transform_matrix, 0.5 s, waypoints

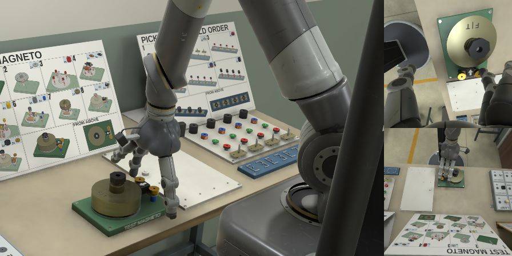R 480 4 77, 4 -1 -100, 97 -22 4, 152, tips 0 -89 176, 30 125 157, 0 87 179, -30 124 157. Camera -412 871 778, 62 -68 -40, -70 -71 11
matrix: 0.223 0.974 0.037 0.480 0.975 -0.223 -0.011 0.004 -0.002 0.038 -0.999 0.077; gripper: 0.152; thumb: 0.000 -0.089 0.176; index: 0.030 0.125 0.157; middle: 0.000 0.087 0.179; ring: -0.030 0.124 0.157

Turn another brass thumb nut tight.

matrix: 0.634 0.772 -0.050 0.508 0.761 -0.634 -0.136 -0.009 -0.136 0.048 -0.990 0.129; gripper: 0.115; thumb: 0.000 -0.072 0.176; middle: 0.000 0.064 0.178; ring: -0.030 0.124 0.158
